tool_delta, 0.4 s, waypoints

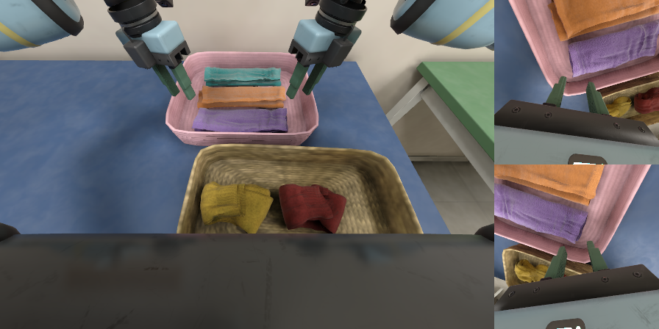R 120 245 329, -17 98 -3, 87 16 47, 39. L -148 245 325, 17 99 -2, 88 -16 -45, 39. Base. Head 0 61. Camera 373, 0 88 48, 100 0 0

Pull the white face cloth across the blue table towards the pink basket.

R496493486497497466500 L497509486502497534500 B500500500
